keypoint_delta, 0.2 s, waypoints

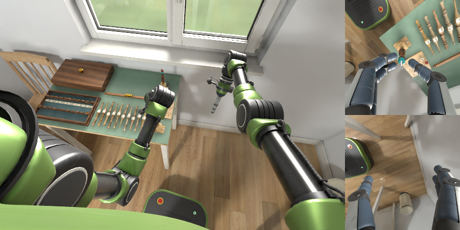R 244 747 533, 1 100 9, 43 -9 90, 126, tips 0 -75 146, 12 74 147, -12 74 147. L -85 742 434, 0 100 0, -65 0 76, 24, tips 0 21 146, 12 -20 147, -12 -20 147. Camera 913, 0 86 50, 100 0 0

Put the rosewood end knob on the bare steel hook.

R500500500 L500500500497500503503500497t500501500i500498500m500498500
